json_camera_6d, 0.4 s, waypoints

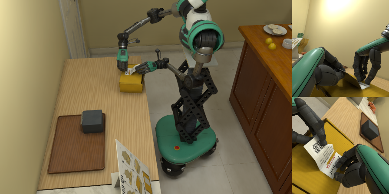R -143 -200 1967, -1 75 66, 1 66 -75, 10, tips 14 35 124, 21 59 125, 4 59 125, -12 60 121, -27 62 109. L -61 -198 1940, -94 31 12, 13 1 99, 0, tips 14 -46 123, 18 -54 126, 4 -49 124, -13 -47 122, -27 -49 110. Base. Camera 2126, 0 -75 -66
{"right": {"position": [-0.143, -0.200, 1.967], "rotation": [1.000, 0.002, 0.016, 0.011, 0.660, -0.751], "gripper": 0.010, "thumb": [0.014, 0.035, 0.124], "index": [0.021, 0.059, 0.125], "middle": [0.004, 0.059, 0.125], "ring": [-0.012, 0.060, 0.121], "little": [-0.027, 0.062, 0.109]}, "left": {"position": [-0.061, -0.198, 1.940], "rotation": [-0.308, -0.950, 0.049, 0.130, 0.009, 0.992], "gripper": 0.000, "thumb": [0.014, -0.046, 0.123], "index": [0.018, -0.054, 0.126], "middle": [0.004, -0.049, 0.124], "ring": [-0.013, -0.047, 0.122], "little": [-0.027, -0.049, 0.110]}, "base": [0.000, 0.000, 0.000]}

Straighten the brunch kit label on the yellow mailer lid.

{"right": {"position": [-0.142, -0.202, 1.965], "rotation": [1.000, 0.020, -0.004, -0.016, 0.660, -0.752], "gripper": 0.016, "thumb": [0.014, 0.030, 0.124], "index": [0.021, 0.062, 0.125], "middle": [0.004, 0.061, 0.125], "ring": [-0.012, 0.063, 0.121], "little": [-0.027, 0.064, 0.109]}, "left": {"position": [-0.062, -0.198, 1.940], "rotation": [-0.310, -0.949, 0.049, 0.130, 0.009, 0.992], "gripper": 0.000, "thumb": [0.022, -0.057, 0.119], "index": [0.019, -0.041, 0.121], "middle": [0.004, -0.049, 0.125], "ring": [-0.013, -0.047, 0.122], "little": [-0.027, -0.049, 0.110]}, "base": [0.000, 0.000, 0.000]}
